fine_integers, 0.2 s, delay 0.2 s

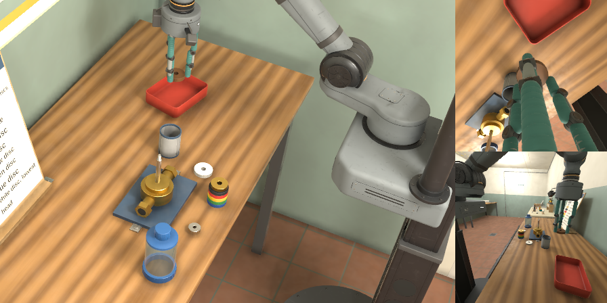R 653 -53 180, -1 0 -100, -7 -100 0, 46. Camera 17 1475 1394, 21 -71 -67, -92 -38 12
65253,-5297,18031,-31354,1099,122,4624

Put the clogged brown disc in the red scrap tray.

67985,-13286,12807,-31390,1288,13,4151
